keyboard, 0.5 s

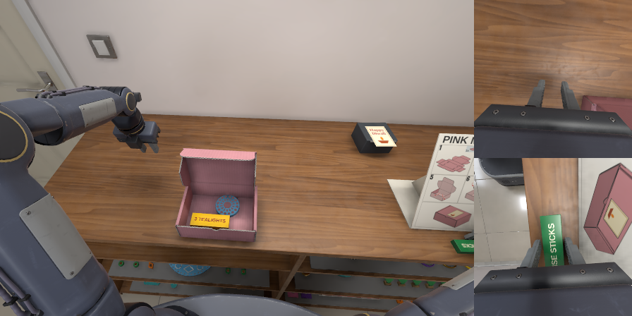R 694 665 258, -24 97 1, 3 0 100, 44. L -280 525 515, 2 97 26, 100 0 -7, 30. Base. Camera 684, 0 74 67, 100 0 0

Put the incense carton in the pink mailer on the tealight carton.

R> a6 r25 x44
